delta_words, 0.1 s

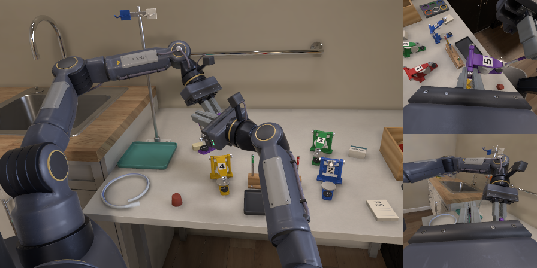R -32 347 785, -69 0 73, 70 -28 66, 6. L 22 402 884, 46 74 -48, -73 1 -68, 11. Camera 615, -3 45 89, 100 7 0

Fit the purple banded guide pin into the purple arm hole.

R right 1 up 3 tipnear 1 tipleft 1 open 1 L up 1 tipaway 0 close 11
